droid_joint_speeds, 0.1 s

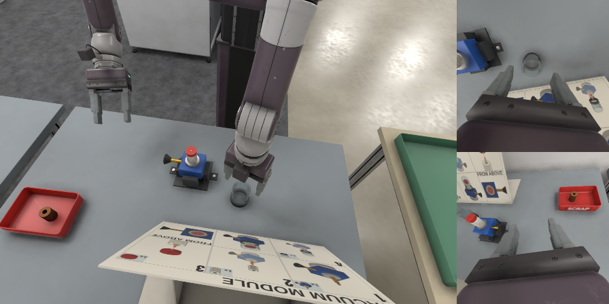R joints 20 31 85 57 132 51 6, 485 -203 985, 74 35 -57, 42 -91 0, 61. L joints -3 64 28 60 -1 29 -9, 518 165 927, -1 1 -100, 22 98 1, 76. Torso joints 918. Base. Camera 806 182 1449, -56 -13 -82, -30 95 6

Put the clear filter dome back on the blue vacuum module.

[0.00, 0.01, 0.00, 0.00, 0.00, 0.00, 0.00, 0.35, -0.01, 0.38, -0.09, -0.30, 0.02, 0.01, 0.69, 0.27, 0.001, 0.000, 0.000, 0.00]
